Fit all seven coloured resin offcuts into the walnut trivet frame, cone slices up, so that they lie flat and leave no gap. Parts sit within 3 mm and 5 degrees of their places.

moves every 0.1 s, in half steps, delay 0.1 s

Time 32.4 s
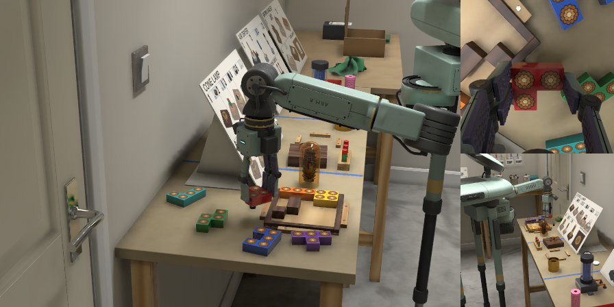C520 R516649591499600500414499449054e602608576

R540500493500564498500
R540504493500564498500
R538504493500560500500e538502493
R536506495500554500500e538486499
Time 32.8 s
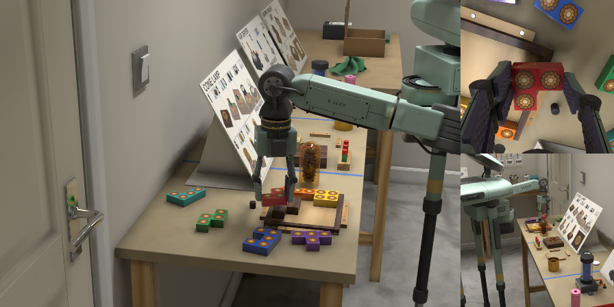C520 R525649590500600500400500494054e611607574

R528514495500542498500e528494499
R516522497502526498500
R506516498502512500500
R502504500500504500500
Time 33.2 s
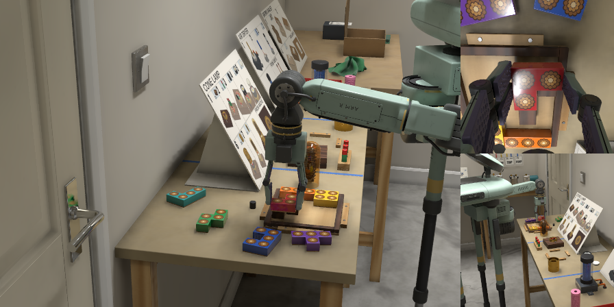C520 R530652589500600500402500521054e617607573

hold
hold
R500506500
R502512502
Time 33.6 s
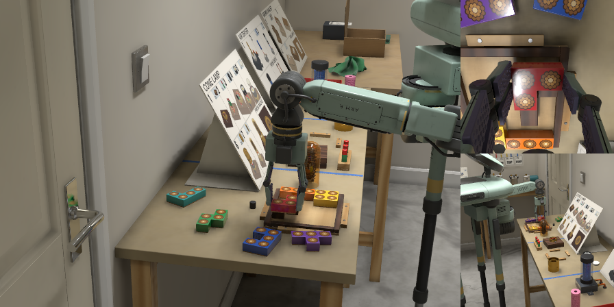C520 R530652589500600500402500522054e617607573

R502516502
R500516500
R500514500
R500514504
